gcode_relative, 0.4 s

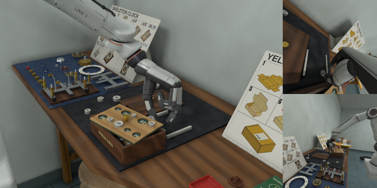R 636 -87 62, -16 -29 -94, 87 -49 0, 8, tips 21 45 177, 22 87 178, 9 62 105, -14 57 94, -30 55 84. Base. Camera 178 -754 555, 44 78 -45, 87 -49 1

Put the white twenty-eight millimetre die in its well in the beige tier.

G91 G1 X-0.3 Y0.3 Z-2.9 A-0.1 B0.1 C-0.5 S8.4
